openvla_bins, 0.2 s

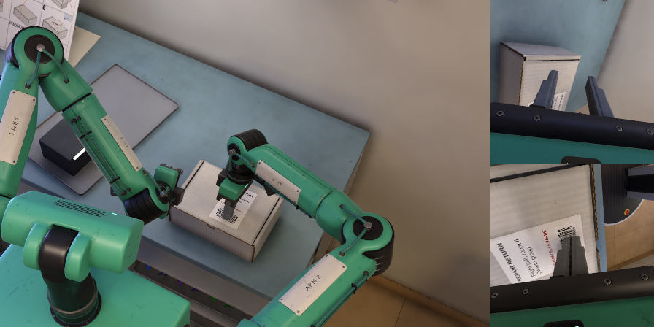R -42 121 1673, -22 76 61, -40 50 -77, 1. L -166 42 1623, 19 -21 96, 28 -92 -26, 40. Base. Camera 2356, 8 -57 -82

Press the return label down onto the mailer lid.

134 117 109 128 128 128 80 121 114 127 129 128 128 138 128 128 128
